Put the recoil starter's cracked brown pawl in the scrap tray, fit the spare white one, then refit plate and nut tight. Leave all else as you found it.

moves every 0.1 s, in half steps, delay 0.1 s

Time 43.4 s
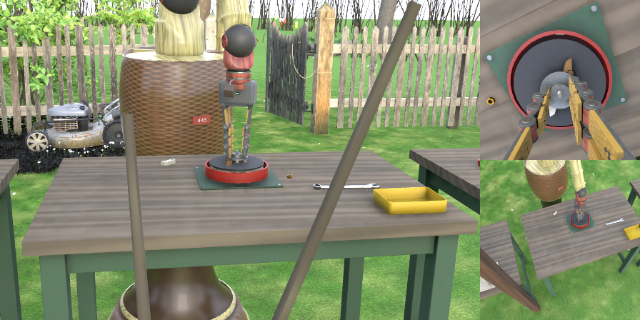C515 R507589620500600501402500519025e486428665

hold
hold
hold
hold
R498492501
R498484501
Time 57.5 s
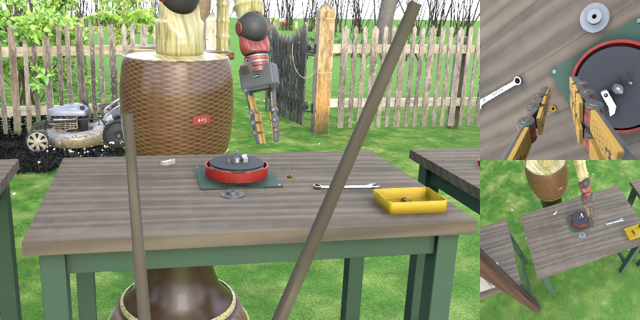C515 R523578615516595472408525531028e488420678

R389504555509520503500
R384516557513520502500
R380532558518522503500
R380540558520522502500
R380544560520520504500
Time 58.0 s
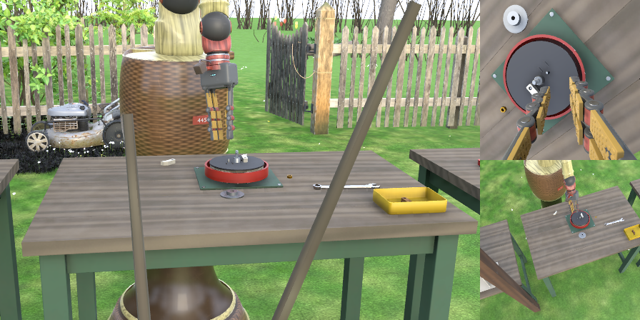C515 R494581631508597479416518551028e474417683

R382548559521520506500
R391548555521520506500
R400544554519520507500
R421534543515516508500
R447522531508510506500
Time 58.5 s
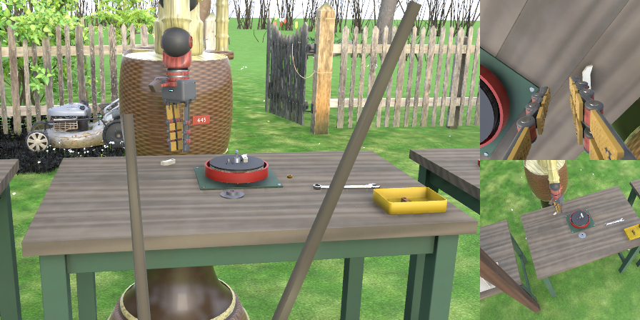C515 R465593645503600496426505567028e460424677

R472510517504504505500
hold
R500498500501500502500
hold
hold
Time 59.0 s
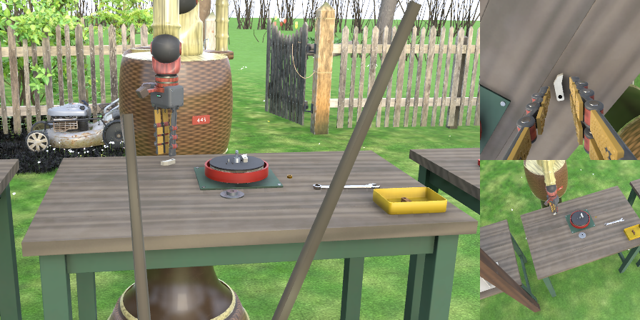C515 R457597649500600500429500571028e456426672

R499504503
R498510501
R500518500
R499524498
R500520500
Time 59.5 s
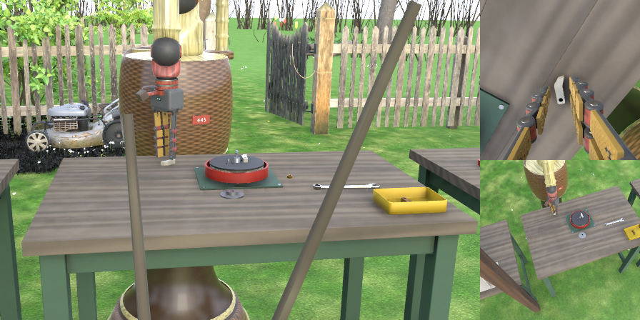C515 R457599649500600500429500571028e456428670

R501510502
R501502502
hold
hold
R499496503500500500479
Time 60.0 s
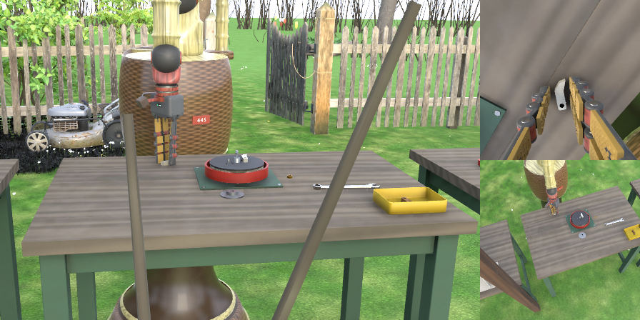C515 R457603649500600500429500571028e456431668

hold
hold
hold
hold
hold
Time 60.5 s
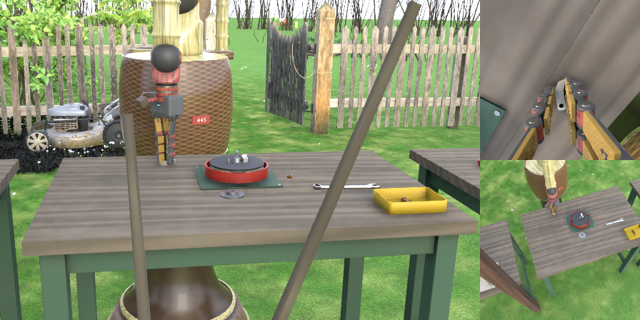C515 R457603649500600500429500571015e456431668

hold
hold
hold
hold
hold
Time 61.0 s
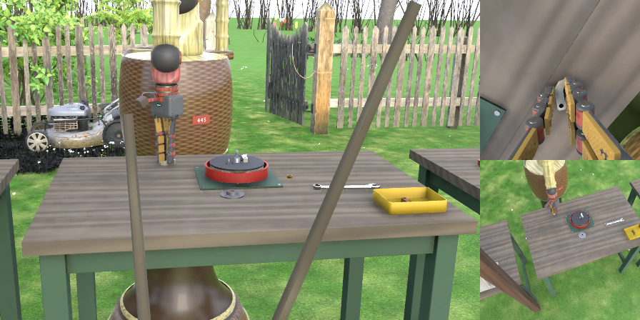C515 R457603649500600500429500571014e456431668

hold
hold
hold
R503498503
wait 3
R501490502
R502480499499498498500
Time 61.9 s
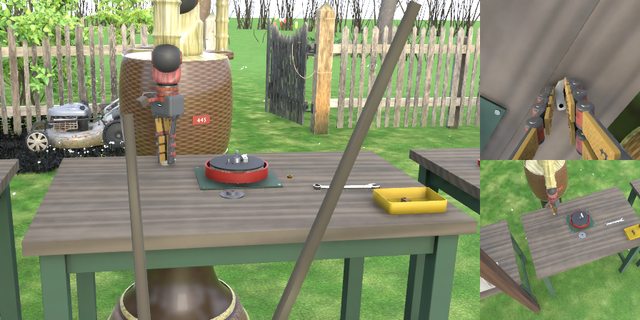C515 R457603649500600500429500571014e456431668

R514462490493492498500
R530446474487484498500
R552434457479472498500
R573432438475464499500
R588438425477456501500
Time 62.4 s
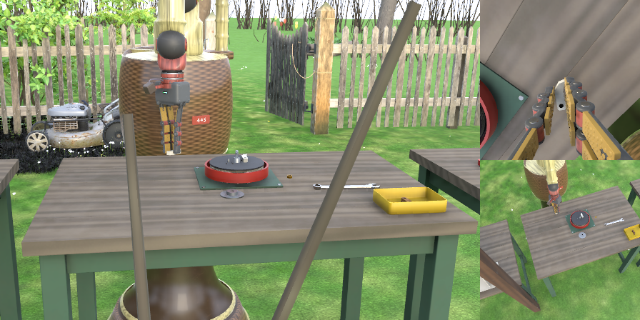C515 R464592643501600490421507561014e460423677

R593448415484452503500
R596458412495452504500
R595470416504452507500
R588486425516454510500
R576502435524458509500
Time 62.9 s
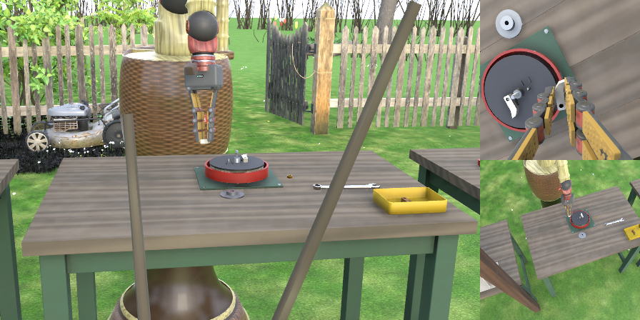C515 R488580621504598482403508521014e472419679

R556520451523468507500
R535534470516480503500
R515532489507490502500
R501522497
R497510503499500498500
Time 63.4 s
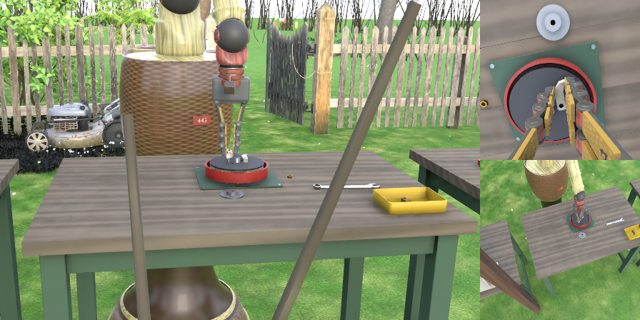C515 R502586609499600500400499496014e481430665

hold
hold
hold
hold
R498498507
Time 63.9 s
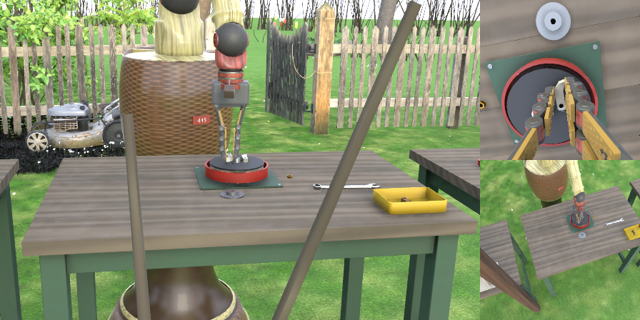C515 R502588609500600500400500496014e482431664

R498498515
R498498521
R497500524500498500500
R498506520
R499512511
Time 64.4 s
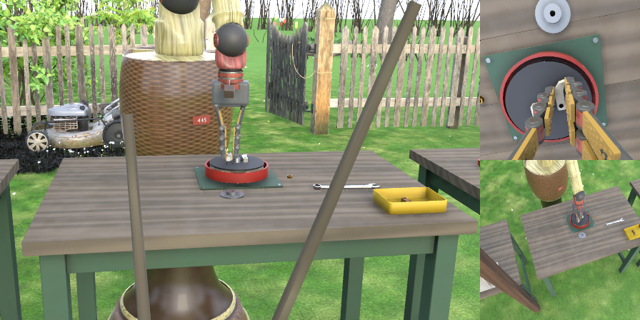C515 R502588613500600500400500496014e482430665

R499514504
R499512503
R499508503
R499502503
R499500503
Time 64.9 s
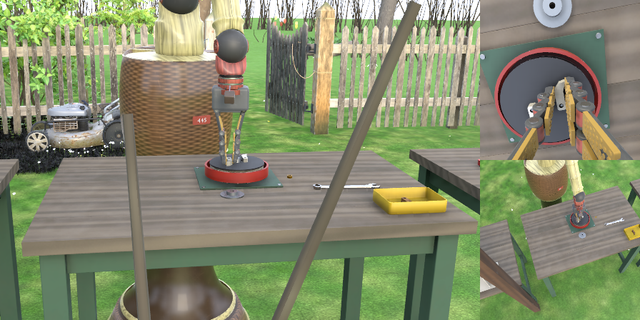C515 R502592614500600500400500495014e482433664

hold
hold
R499500503500500500510
R499500503500500500509
hold
hold
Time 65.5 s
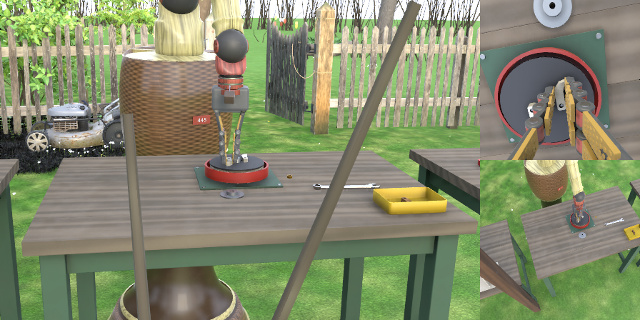C515 R502592614500600500400500495014e482433664

hold
hold
hold
hold
R498494501
R498488501
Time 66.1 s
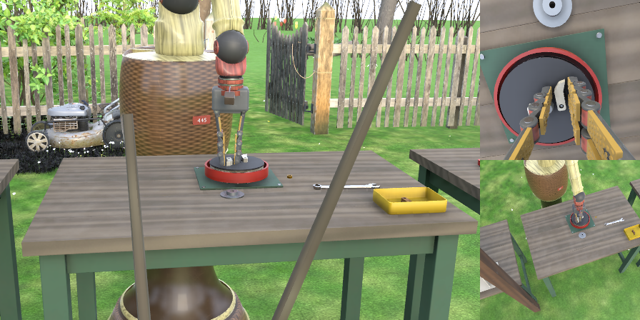C515 R502592614500600500400500495023e482433664

R499476503
R499458503
R500446494498502501500
R501440477496504499500
R503456455493508498519
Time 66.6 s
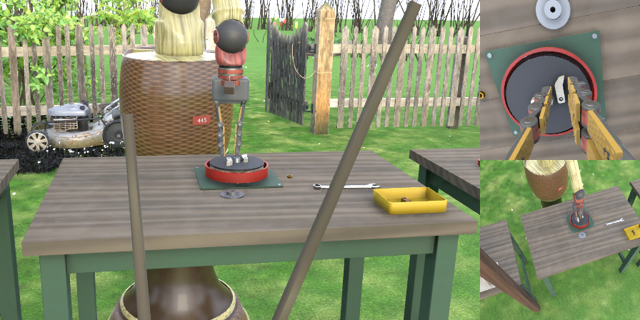C515 R502585613500600499400500496023e481428667

R506482425491512497500
R508516410495516497500
R508546403502518499500
R506564417506514500500
R504568440507510502500
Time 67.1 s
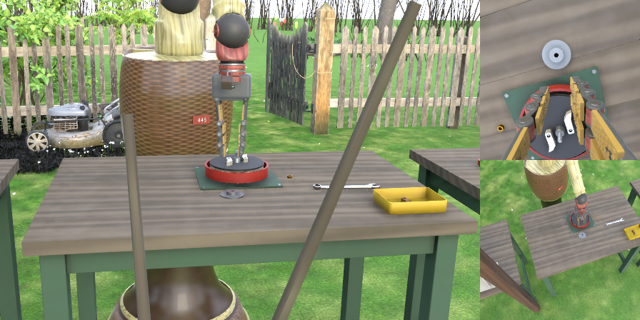C515 R504584594501600496400501508034e481434659

R502554466504508501500
R499534490500504500500
R498514501
R499502503498500501500
hold
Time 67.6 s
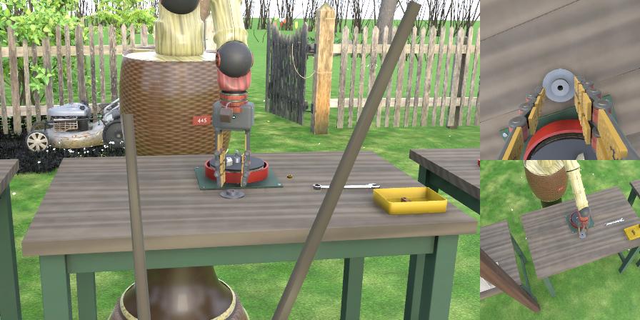C515 R505597584500600500401500514042e483448650

hold
hold
hold
R499504504
R499512504
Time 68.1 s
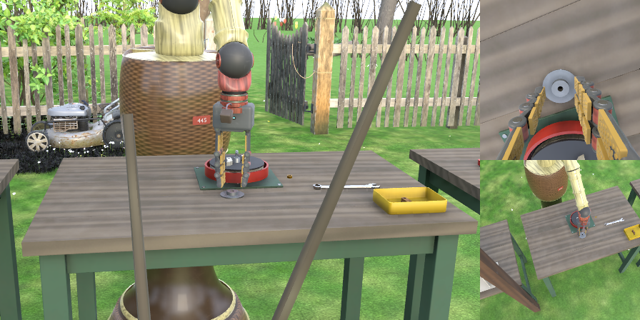C515 R505597584500600500401500514042e483448649

R499520504
R501522502
R499516504
R499508504
hold
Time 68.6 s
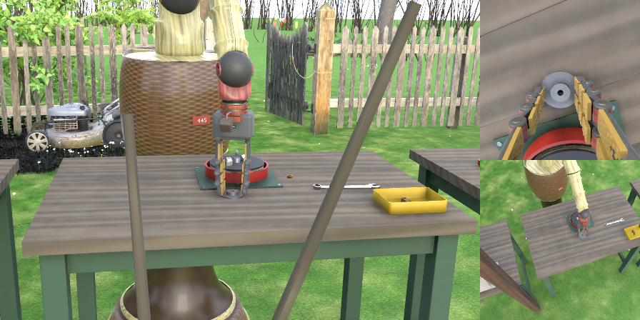C515 R505603584500600500401500514042e484452648

hold
R499500503500500500475
hold
hold
hold
hold
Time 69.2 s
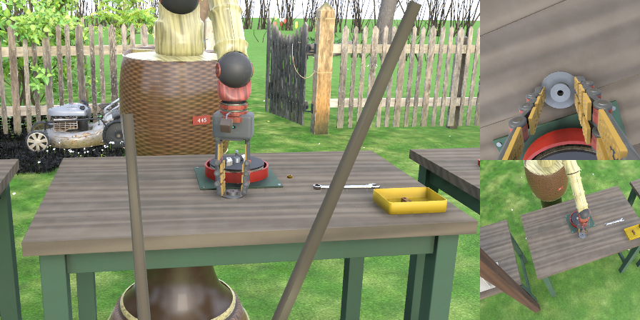C515 R505603584500600500401500514040e484452648

hold
hold
hold
hold
hold
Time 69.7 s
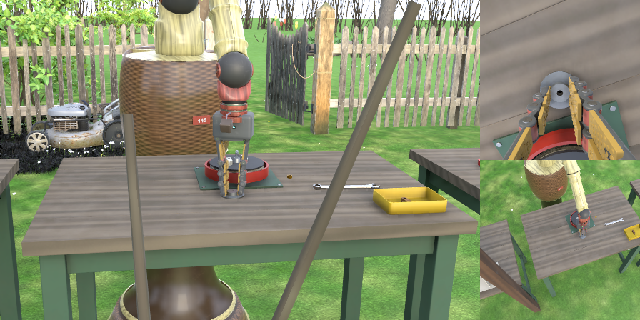C515 R505603584500600500401500514025e484452648

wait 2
R499492503
R499482503
R500458506498500501500
R501434516496500499500
R502416541491502497500
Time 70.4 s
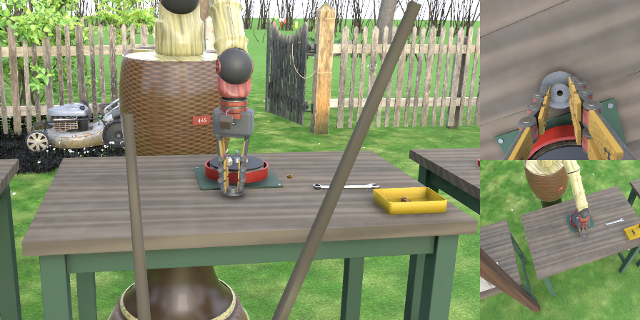C515 R505599585500600499401500514025e483449649

R504412566488504495500
R505422591491504497500
R508444606497504499500
R508478608507504502500
R507504596516504503500
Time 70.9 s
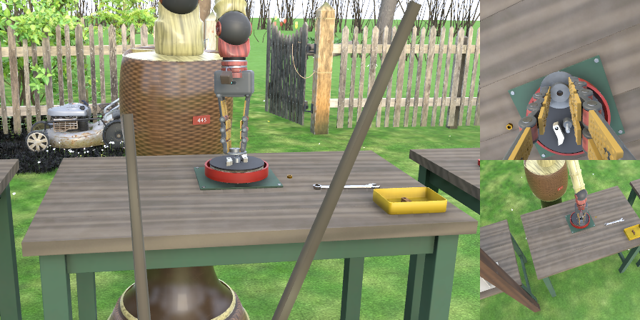C515 R506580604503599490401504517025e481426668

R504516568516502503500
R502516539511502503500
R497510518
hold
R497496503
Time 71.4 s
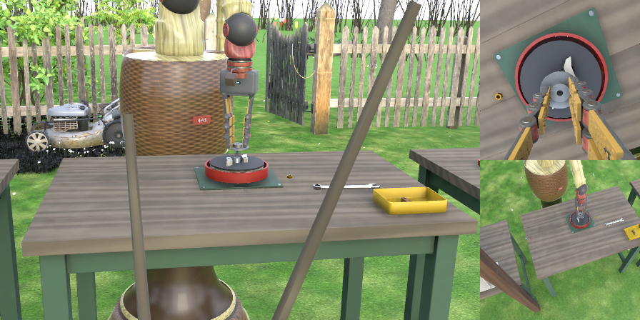C515 R507583620500600500402500519025e484425672

hold
Re498520507
R498500501
R499502503
R499506503
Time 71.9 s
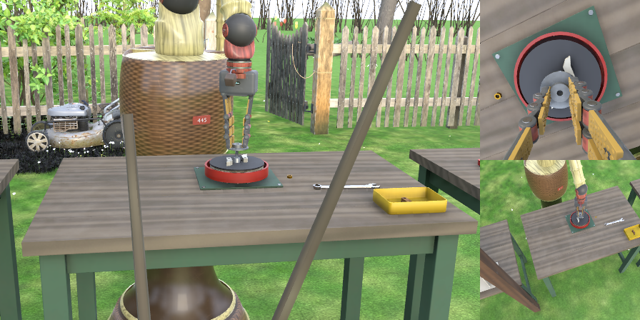C515 R507583620500600500402500519025e483426672

R499512503
R498514501
R499516503
R499516503
R499514503
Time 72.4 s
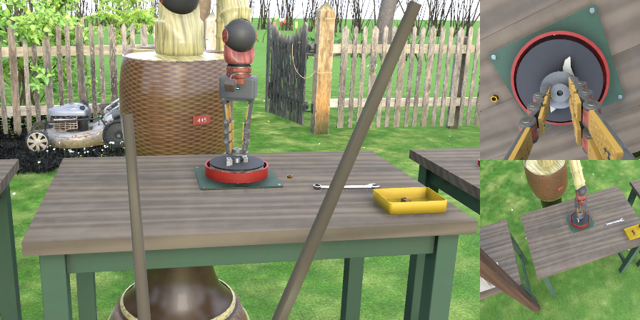C515 R507587620500600500402500519025e484428671

R499508503
R499504503
hold
Re498516501
hold
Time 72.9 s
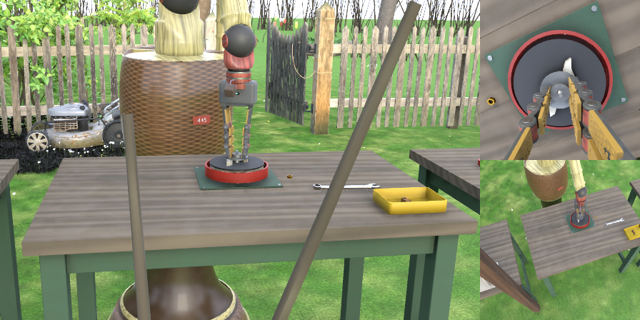C515 R507589620500600500402500519025e485430669

hold
R499500503500500500511
hold
hold
hold
hold
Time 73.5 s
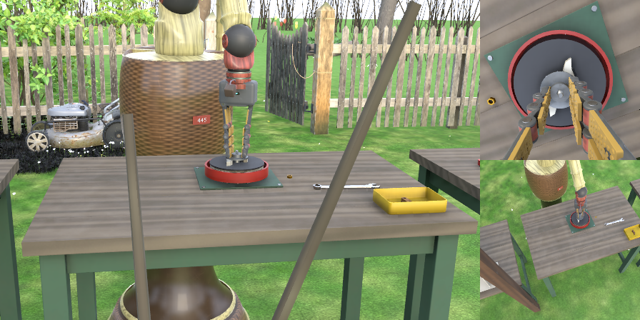C515 R507589620500600500402500519027e484430670

hold
hold
R496494501
R499484503
R503464501
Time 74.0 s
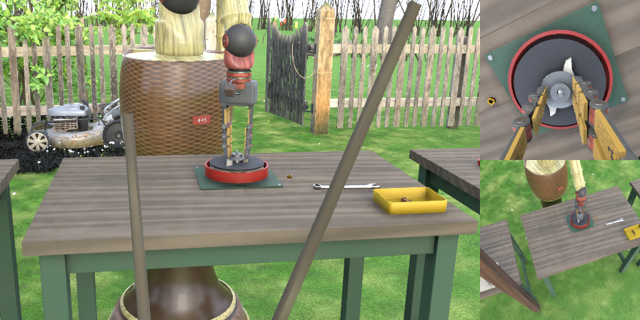C515 R507589620500600500402500519036e484430670

R509448501497498499488
R530446503492498496500
R556456506490496495500
R583484506490494495500
R602514506494494495500
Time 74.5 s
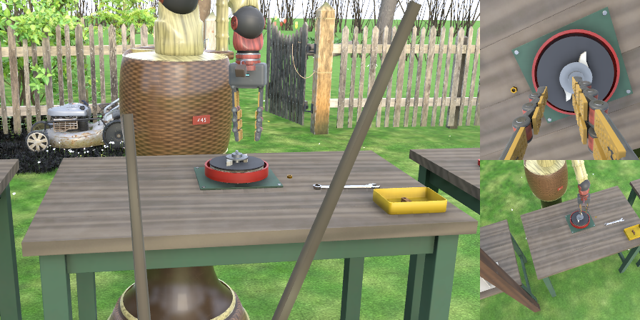C515 R516577621503600494402504517033e485423677

R602546506501494497500
R592564507507494502500
R569570508510496505500
R548566506509498503500
R522548504506498500500
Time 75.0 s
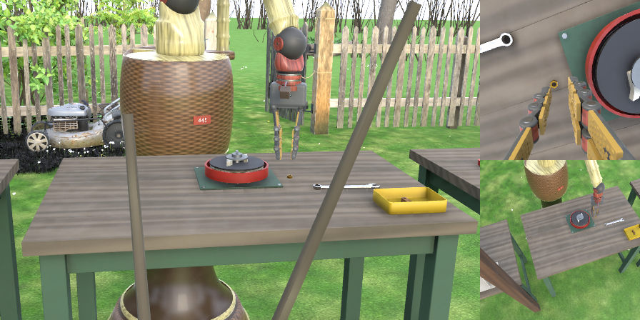C515 R540592622500600498401500512024e502435673

R505526503
R499508503499500498500
hold
hold
hold
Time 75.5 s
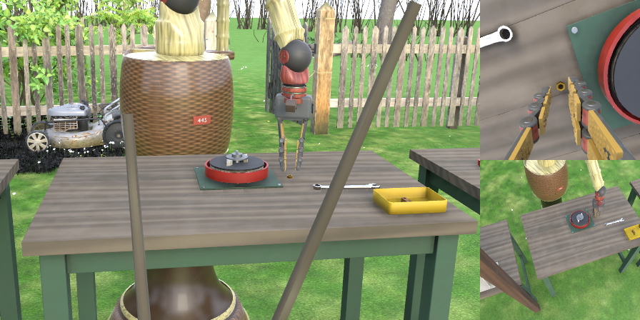C515 R543598623500600500401500512024e506442670

hold
hold
R496496499
R494496500
R496496499
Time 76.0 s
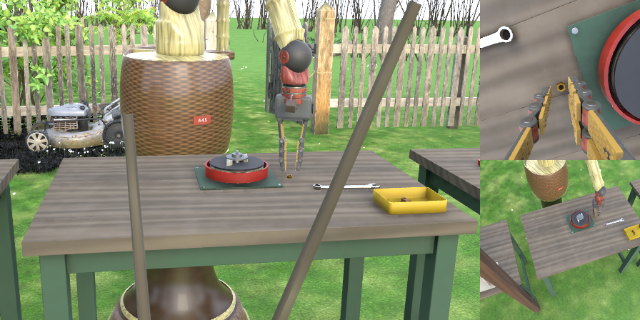C515 R542598622500600500401500512024e506442670

hold
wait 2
R497506503500498500496
R497514503
R497522503500498500500
R498522501
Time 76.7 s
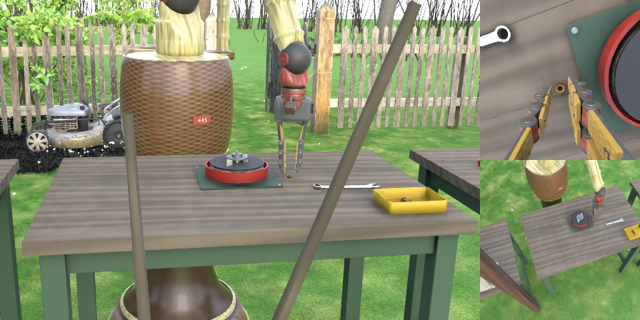C515 R542600623500600500401500511024e506444669

R498516501
R496508501
hold
R496500501500500500487
hold
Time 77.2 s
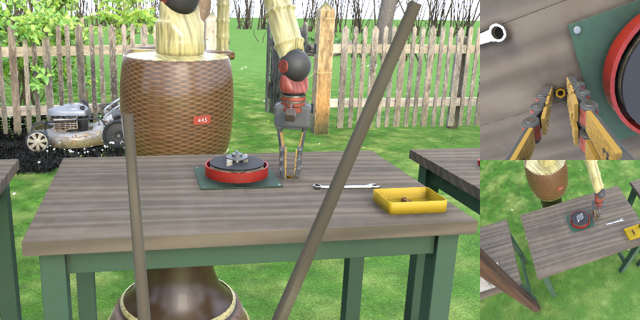C515 R542604623500600500401500510020e507446668

hold
hold
hold
hold
hold
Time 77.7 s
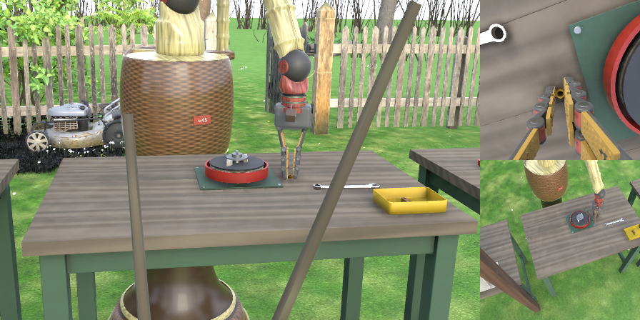C515 R542604622500600500401500510011e507447668

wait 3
R497492503
R495480504
R492456500497498499500
R483434499497496497500
R462416499492492496500e459440529
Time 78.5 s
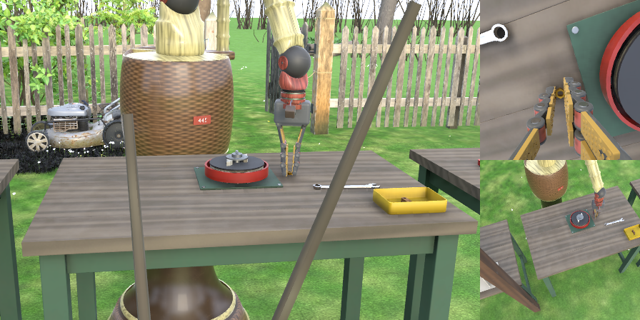C515 R542600623500600499400500510011e506443669

R437408501490486495500e443432539
R411416498491480497500
R394434497496476499500
R390470496504476505500
R398498496509476510500
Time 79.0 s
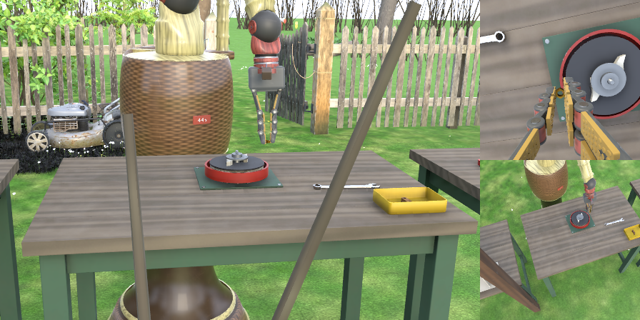C515 R523579622505600492400505495011e489424679

R424512498511482509500
R454514500509490508500
R478508503506494505500
hold
hold
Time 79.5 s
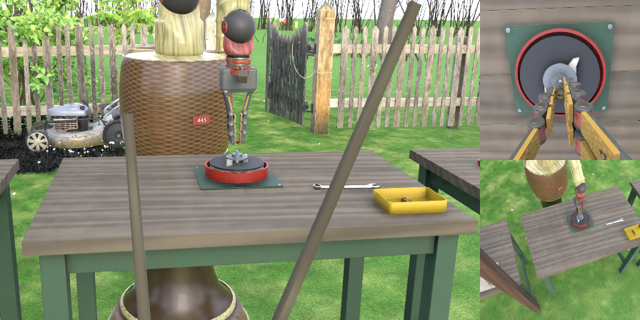C515 R506581621500600500402500481011e482424675

hold
R498498501
hold
hold
R498498501
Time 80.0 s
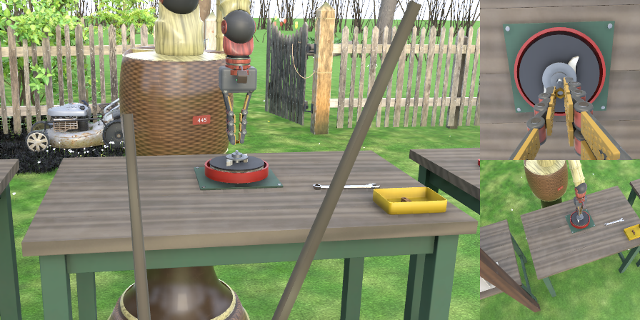C515 R506581622500600500402500481011e482424675

hold
R498498501
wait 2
R499502498
R501506496
R500512494
R502516493
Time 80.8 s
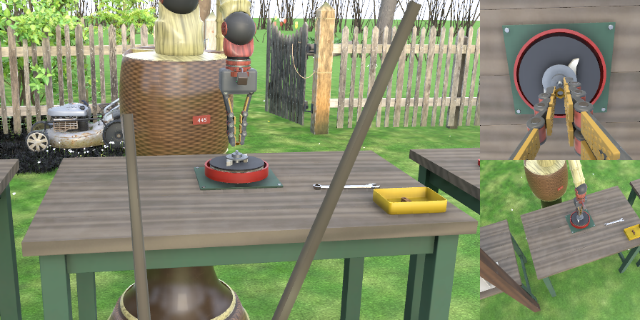C515 R507582621500600500402500481011e483426674

R501514496
R498512501
R497506503
R497506503
hold
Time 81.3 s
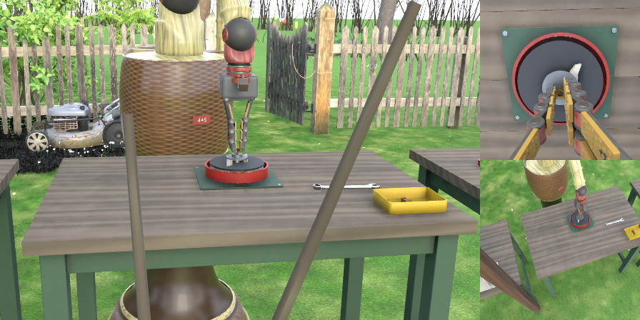C515 R507585620500600500402500481011e483428672

hold
R497502503
R497496503
R496486508
R495474510
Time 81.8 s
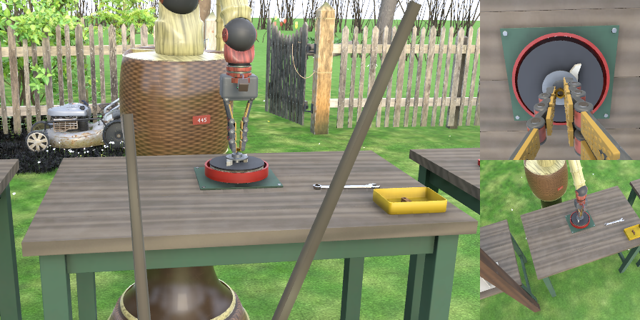C515 R507585620500600500402500481011e483428672

R495474512
R497482509
R497490505
hold
hold
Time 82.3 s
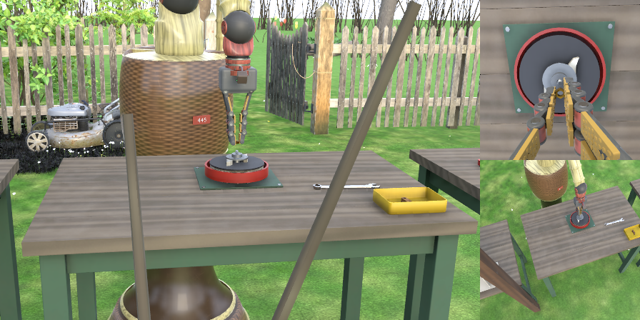C515 R506581622500600500402500481011e482425675

hold
hold
hold
R499496503
R499496504
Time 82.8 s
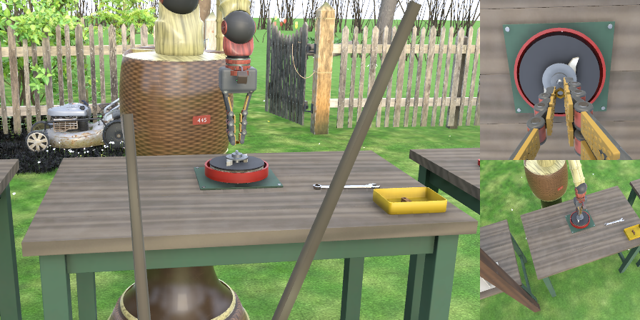C515 R506581621500600500402500481011e482425675

hold
hold
hold
R497500499
R498506494
R500512492
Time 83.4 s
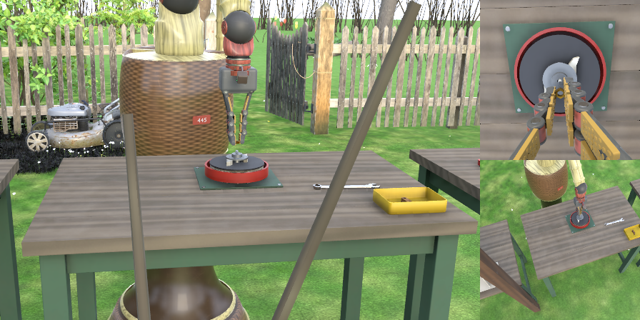C515 R506581621500600500402500481011e482425675

R500516492
R500514494
R499512498
R499508503
R499504503
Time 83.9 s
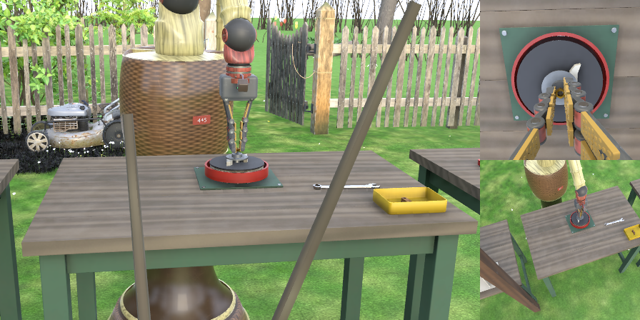C515 R507586620500600500402500481011e483428672

hold
hold
R498496501500546500500
R498496501500594500500
R498496501498610501500
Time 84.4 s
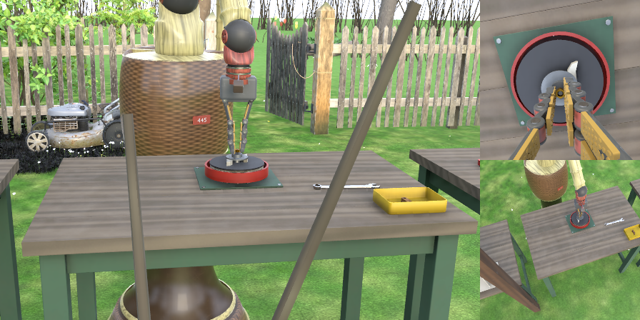C515 R507586620500600500400500504011e484429671

R499496503498610501500
R499494503500610500500
R499494503500610500500
R499494503500612500500
R499494503500612500500
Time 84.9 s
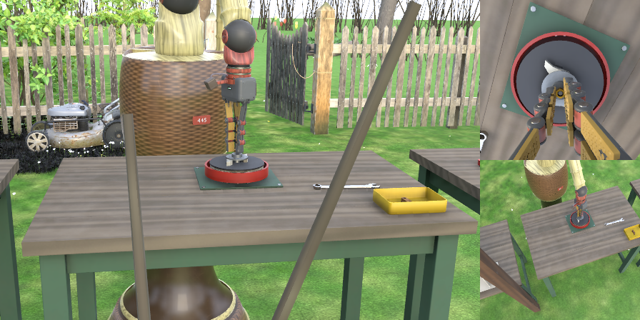C515 R507586620500600500453500588011e484428672

R499494503500610500500
R499496503500610500500
R499496503500612500500
R501496502500612500500
R501496502500610500500
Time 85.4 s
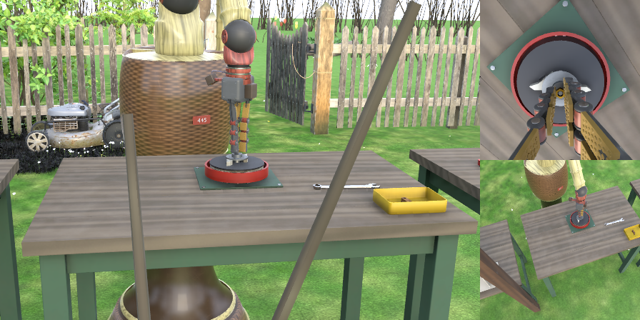C515 R507586620500600500553500585011e484428671

R501496502500610500500
R501496502500610500500
R501496502500612500500
R501496502500612500500
R501494502498610501500
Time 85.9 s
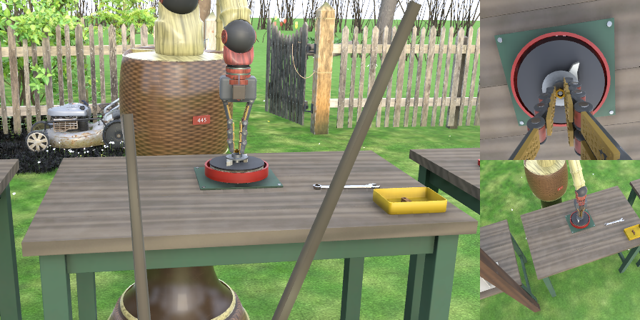C515 R506586620500600500600500498011e484428671

R501494502498610501500
R501496502499612498500
R500496500499612498500
R500496500500610500500
R500496500498610501500
